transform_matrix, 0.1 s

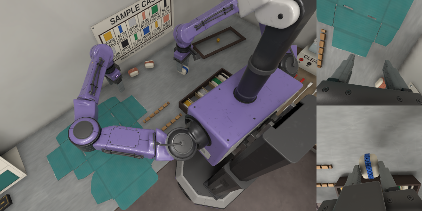R 428 -75 129, 1 0 -100, 22 -97 1, 43. L 530 270 153, 0 0 -100, 97 24 0, 66. Base. Camera -68 362 846, 46 -23 -86, -58 -81 -10
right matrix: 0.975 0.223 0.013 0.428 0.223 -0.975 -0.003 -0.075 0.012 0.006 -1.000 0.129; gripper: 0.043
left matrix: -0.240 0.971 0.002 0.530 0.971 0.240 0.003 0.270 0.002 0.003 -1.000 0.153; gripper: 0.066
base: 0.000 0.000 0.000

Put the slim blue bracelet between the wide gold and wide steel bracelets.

right matrix: 0.987 0.163 0.000 0.361 0.163 -0.987 -0.001 -0.058 0.000 0.001 -1.000 0.129; gripper: 0.030
left matrix: -0.240 0.971 0.003 0.530 0.971 0.240 0.003 0.270 0.002 0.004 -1.000 0.153
